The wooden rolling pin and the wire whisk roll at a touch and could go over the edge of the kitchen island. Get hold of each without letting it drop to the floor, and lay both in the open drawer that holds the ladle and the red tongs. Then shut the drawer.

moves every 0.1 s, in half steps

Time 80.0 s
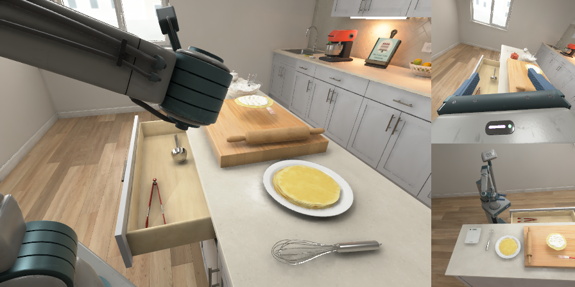C530 R483531367480520596591468526110e415491288

hold
R504504499499500497500
R510510495496498494495
R524522491491494491500
R539534485486490485495
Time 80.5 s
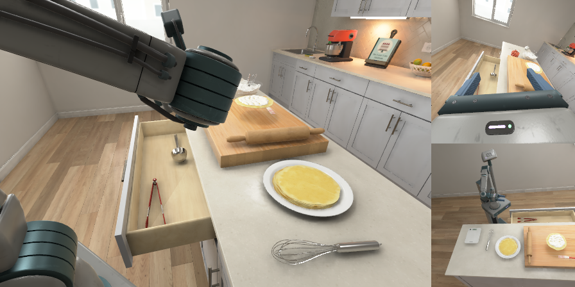C530 R486534366478525594589465530100e417491289

R553546482482488479500
R559554480479486474494
R563558477478484472500
R565560475476484471495
R566560473476486471500
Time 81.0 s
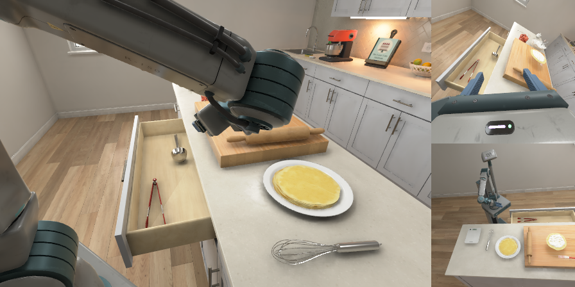C530 R501548360475547584574453549089e433490296

R566558473475486473495
R566558473475486473500
R567558476476484471495
R567558476476484471500
R568558474476484471494
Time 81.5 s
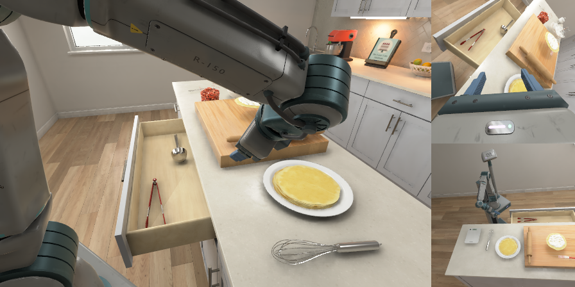C530 R518563353478569569554450568073e447491302

R568558472476486471500
R568558472476486471495
R568556474476486471500
R570556475476484471495
R570556475476484471500
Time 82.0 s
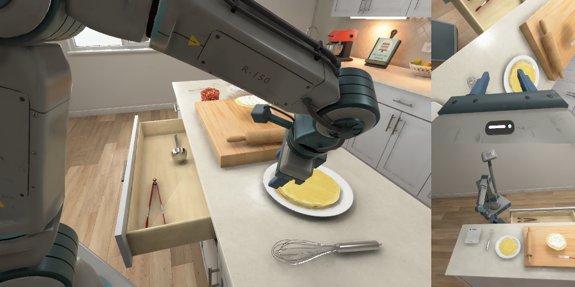C530 R535577346489586550531455584063e459494307

R570554473476486471495
R570554473476486471500
R570554473476486471494
R570554473476486471500
R571552471476486471495
